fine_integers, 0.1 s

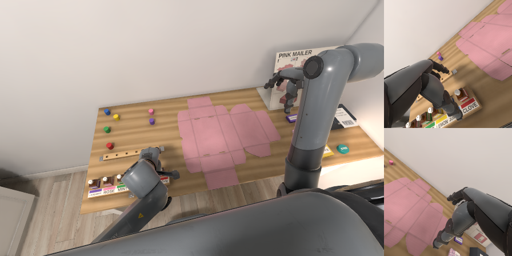R 436 -382 321, 0 0 -100, 100 0 0, 96, tips 17 -13 122, 29 106 123, 6 107 125, -18 107 121. L 370 69 111, 0 1 -100, -100 3 0, 69, tips 17 12 122, 29 -104 124, 6 -43 75, -13 -40 66. Base. Camera 119 -15 712, 54 -12 -83, -21 -98 0
43559,-38175,32085,-22215,-22214,1,9600,1686,-1269,12194,2906,10595,12350,560,10699,12461,-1797,10678,12108,36958,6937,11119,-21792,22486,136,6889,1654,1166,12226,2885,-10398,12413,560,-4348,7455,-1311,-4018,6632,0,0,0

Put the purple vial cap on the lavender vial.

43590,-38177,32072,-22214,-22213,3,9600,1682,-1267,12195,2905,10593,12350,560,10697,12462,-1797,10676,12109,40330,7453,11560,-21885,22468,147,5232,1652,-60,12381,2732,-9116,12517,560,-4388,7385,-1327,-3974,6603,2,2,1
